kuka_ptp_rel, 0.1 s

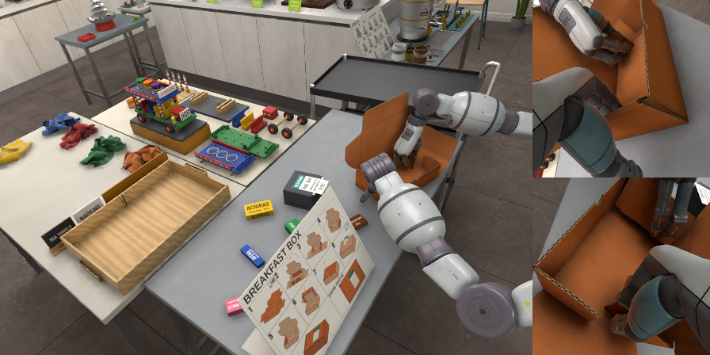R joints 79 20 -40 71 58 -88 -48, 844 -112 23, -1 -27 -96, 23 94 -27, 0, tips 22 41 154, 29 61 154, 6 60 152. L joints 70 26 -33 82 64 -66 -61, 872 120 42, 39 0 -92, -18 98 -7, 89, tips 22 -6 154, 29 -113 155, 6 -117 154. Torso joints 438. Base. Camera 383 1021 959, 58 -50 -64, -72 -69 -11

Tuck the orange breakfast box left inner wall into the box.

R: GRIP(0.4)
L: PTP_REL {A1 -0.41, A2 0.09, A3 0.29, A4 -0.20, A5 1.53, A6 1.13, A7 -4.05}
L: GRIP(84.9)
L: SET_thumb({thumb_x 0.1, thumb_y -1.3, thumb_z -0.5})
L: SET_middle({middle_x 0.1, middle_y 1.0, middle_z 0.0})
